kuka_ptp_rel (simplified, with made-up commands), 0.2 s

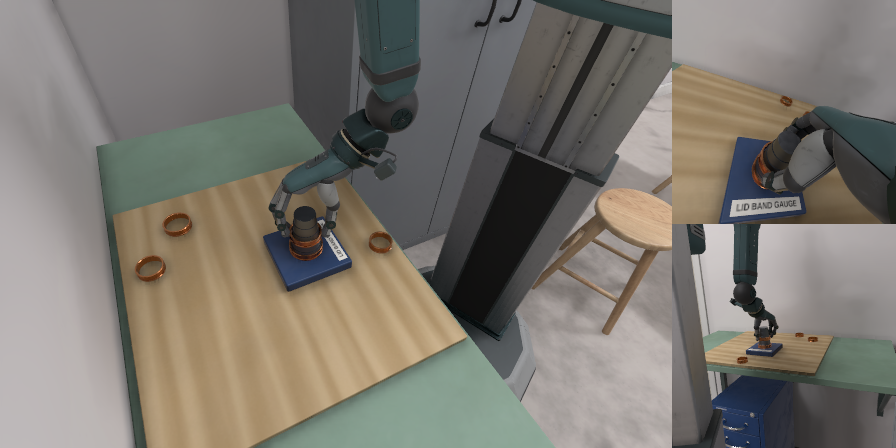R joints 34 74 117 -53 24, 449 -225 81, 25 12 -96, 61 -79 6, 49, tips 15 13 124, 22 78 126, 4 78 126. Torso joints 935. Base. Camera 762 80 560, -54 -42 -73, -63 78 2

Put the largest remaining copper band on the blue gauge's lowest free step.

PTP_REL {A1 -0.01, A2 1.14, A3 -0.94, A4 -0.20, A5 0.01}
GRIP(34.3)
